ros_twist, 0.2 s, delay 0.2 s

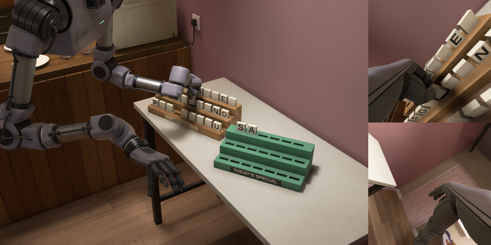R 422 -327 213, 38 -48 -79, 86 -13 49, 96, tips 15 -12 123, 26 105 124, 5 106 125, -16 106 122, -40 102 103. L 287 412 121, -24 30 -92, -39 -90 -19, 7, tips 15 -35 125, 21 -57 126, 5 -58 126, -11 -41 60, -27 -38 55. Base. Camera 756 -1142 965, -27 81 -52, 96 29 -4

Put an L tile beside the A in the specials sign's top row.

right_twist: {linear: {x: 0.000, y: 0.000, z: 0.000}, angular: {x: 0.00, y: 0.00, z: 0.00}}
right_gripper: {position: 0.096}
right_thumb: {thumb_x: 0.000, thumb_y: 0.000, thumb_z: 0.000}
right_index: {index_x: 0.000, index_y: 0.000, index_z: 0.000}
right_middle: {middle_x: 0.000, middle_y: 0.000, middle_z: 0.000}
right_ring: {ring_x: 0.000, ring_y: 0.000, ring_z: 0.000}
right_little: {little_x: 0.000, little_y: 0.000, little_z: 0.000}
left_twist: {linear: {x: 0.099, y: -0.070, z: 0.158}, angular: {x: -0.24, y: 0.02, z: -0.88}}
left_gripper: {position: 0.000}
left_thumb: {thumb_x: 0.000, thumb_y: 0.000, thumb_z: 0.000}
left_index: {index_x: 0.000, index_y: 0.000, index_z: 0.000}
left_middle: {middle_x: 0.000, middle_y: 0.000, middle_z: 0.000}
left_ring: {ring_x: 0.000, ring_y: -0.002, ring_z: -0.008}
left_little: {little_x: 0.000, little_y: 0.000, little_z: 0.000}
cmd_vel: {linear: {x: 0.000, y: 0.000}, angular: {z: 0.00}}
